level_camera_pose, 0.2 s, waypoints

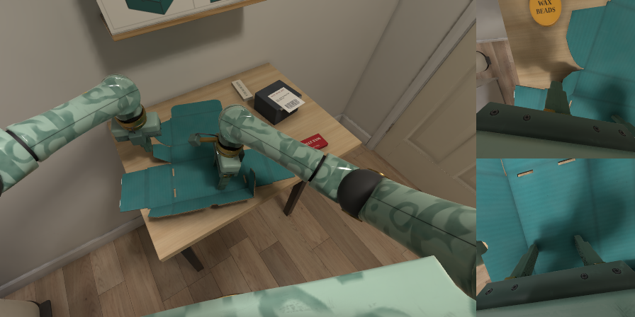R -55 578 345, -24 97 -5, -22 0 97, 70. L -262 535 412, -4 100 8, 98 2 22, 0. Base. Head -10 55. Camera 595, 0 82 57, 100 0 0
R486645336476597495478500597070 L434634353496600508598502522000 B500500500 E500500

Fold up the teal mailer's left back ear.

R487648336476597495478499597070 L430639352497600508598502522000
